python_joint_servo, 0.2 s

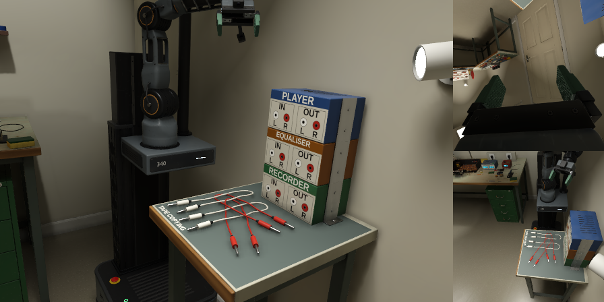R joints -27 -11 95 -46 70 -112, 458 59 509, 67 -42 -62, 56 83 4, 94. Torso joints 534. Base. Camera 1239 -531 431, -77 57 -28, 58 81 6
arm.servo_j([-0.467, -0.197, 1.658, -0.795, 1.227, -1.962])
arm.gripper.move(0.094)
torso.move(0.534)
base.move(0.000, 0.000, 0.000)

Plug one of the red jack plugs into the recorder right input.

arm.servo_j([-0.462, -0.186, 1.652, -0.793, 1.223, -1.965])
base.move(0.012, 0.000, 0.000)
